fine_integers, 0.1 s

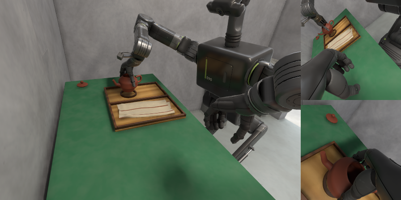R 457 -285 92, 0 -1 -100, 14 -99 1, 96, tips 15 -11 123, 22 101 125, 4 101 125, -13 96 122, -27 95 107. L 426 296 174, 0 0 -100, 18 98 0, 40, tips 15 -19 125, 21 -74 125, 4 -74 125, -13 -74 122, -28 -77 109. Base. Camera 788 481 466, -46 -73 -51, -86 51 4
45748,-28531,9228,31289,2159,21,9600,1485,-1107,12336,2166,10133,12489,400,10120,12524,-1276,9623,12153,-2736,9516,10694,42572,29636,17368,2868,31280,-35,4012,1481,-1914,12457,2106,-7406,12523,392,-7445,12508,-1269,-7432,12183,-2754,-7718,10914,0,0,0

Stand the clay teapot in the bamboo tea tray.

45797,-28333,7635,31345,2180,8,8246,1532,2734,12653,2041,7990,12772,461,8914,12547,-1250,9151,12234,-2734,9517,10703,42588,29621,17367,2866,31282,-20,3994,1465,-1909,12454,2103,-7411,12520,395,-7479,12494,-1273,-7449,12187,-2731,-7718,10873,2,-7,2
